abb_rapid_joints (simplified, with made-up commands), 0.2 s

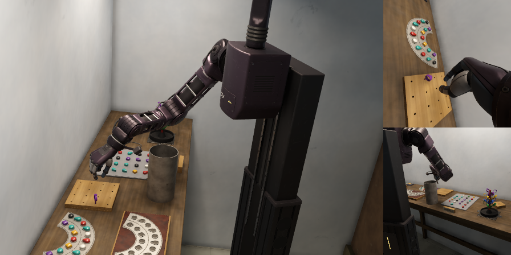R joints 26 23 -43 97 11 -69 19, 516 -81 965, 7 -18 -98, 93 38 0, 5, tips 13 27 104, 13 52 105, 5 37 62, -8 34 56, -18 33 50. Torso joints 861. Base. Camera 683 1199 1740, -32 -86 -41, -95 31 10
MoveAbsJ [26.0,22.7,-43.3,97.1,11.3,-69.5,19.3], v10, fine, tool0;
g_MoveTo 5.1;
Set_thumb [12.6,26.7,104.2];
Set_index [12.8,52.3,105.5];
Set_middle [5.1,36.5,62.4];
Set_ring [-8.4,33.8,55.6];
Set_little [-17.5,32.7,50.2];
Set_torso [861.4];
Set_base [0.0,0.0,0.0];

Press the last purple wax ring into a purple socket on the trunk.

MoveAbsJ [27.5,18.6,-45.7,87.2,10.3,-62.3,16.7], v200, fine, tool0;
g_MoveTo 5.4;
Set_thumb [12.6,26.8,104.2];
Set_index [12.8,52.2,105.5];
Set_middle [4.8,36.7,62.0];
Set_ring [-8.5,34.0,54.9];
Set_little [-17.6,32.7,49.9];
Set_base [-0.2,-0.1,0.0];
